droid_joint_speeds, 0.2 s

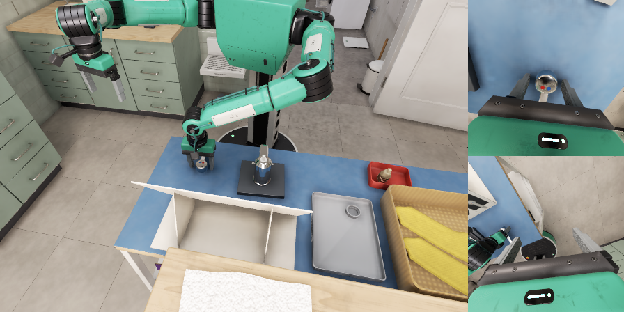R joints 102 33 -85 72 -84 105 -140, 699 -241 301, 0 0 -100, 0 -100 0, 110. L joints 94 14 -113 82 97 -69 83, 628 25 18, 0 1 -100, 29 -96 -1, 66. Torso joints 563. Camera 1162 432 759, -61 -31 -72, -44 90 -1

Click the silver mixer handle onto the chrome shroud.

[0.01, 0.00, 0.00, -0.01, 0.00, 0.01, -0.01, 0.00, 0.00, 0.00, 0.02, 0.00, 0.00, -0.02, 0.00, 0.40, -0.006]
